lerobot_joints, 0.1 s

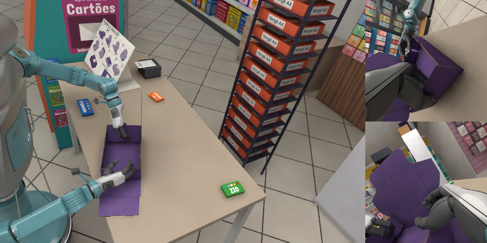R joints 12 24 -17 113 65 -18 34, 531 -92 77, 29 94 -18, 95 -26 20, 34, tips 18 22 124, 21 71 125, 4 71 125. L joints 59 37 -50 112 58 -70 -40, 540 109 51, 44 10 -89, -5 99 9, 31, tips 16 -25 123, 21 -69 125, 4 -72 125. Torso joints 202. Base. Camera 567 -792 897, 19 74 -64, 98 -13 13
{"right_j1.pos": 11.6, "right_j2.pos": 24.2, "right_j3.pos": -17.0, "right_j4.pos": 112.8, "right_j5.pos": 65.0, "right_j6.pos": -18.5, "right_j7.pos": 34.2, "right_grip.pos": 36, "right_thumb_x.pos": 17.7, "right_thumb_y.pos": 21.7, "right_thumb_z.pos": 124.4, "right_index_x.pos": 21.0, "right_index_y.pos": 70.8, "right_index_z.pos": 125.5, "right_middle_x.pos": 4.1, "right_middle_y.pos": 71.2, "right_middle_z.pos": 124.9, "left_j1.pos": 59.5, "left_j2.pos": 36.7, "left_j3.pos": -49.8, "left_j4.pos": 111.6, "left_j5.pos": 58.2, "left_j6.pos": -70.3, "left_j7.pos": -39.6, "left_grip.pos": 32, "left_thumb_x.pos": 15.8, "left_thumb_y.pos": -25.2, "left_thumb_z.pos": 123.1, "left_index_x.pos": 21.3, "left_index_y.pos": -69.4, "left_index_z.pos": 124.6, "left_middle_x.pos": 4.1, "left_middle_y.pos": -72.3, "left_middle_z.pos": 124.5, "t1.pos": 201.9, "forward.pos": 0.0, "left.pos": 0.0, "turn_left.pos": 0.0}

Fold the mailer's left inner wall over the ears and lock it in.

{"right_j1.pos": 11.5, "right_j2.pos": 25.0, "right_j3.pos": -19.0, "right_j4.pos": 111.3, "right_j5.pos": 67.8, "right_j6.pos": -15.7, "right_j7.pos": 31.7, "right_grip.pos": 39, "right_thumb_x.pos": 11.6, "right_thumb_y.pos": 17.2, "right_thumb_z.pos": 124.2, "right_index_x.pos": 21.0, "right_index_y.pos": 71.0, "right_index_z.pos": 125.5, "right_middle_x.pos": 2.9, "right_middle_y.pos": 69.0, "right_middle_z.pos": 124.5, "left_j1.pos": 54.5, "left_j2.pos": 39.6, "left_j3.pos": -50.0, "left_j4.pos": 116.0, "left_j5.pos": 49.6, "left_j6.pos": -62.4, "left_j7.pos": -41.4, "left_grip.pos": 19, "left_thumb_x.pos": 15.8, "left_thumb_y.pos": -31.2, "left_thumb_z.pos": 122.1, "left_index_x.pos": 20.3, "left_index_y.pos": -60.4, "left_index_z.pos": 122.6, "left_middle_x.pos": 4.1, "left_middle_y.pos": -67.3, "left_middle_z.pos": 123.5, "t1.pos": 201.1, "forward.pos": 0.2, "left.pos": -0.1, "turn_left.pos": 0.0}
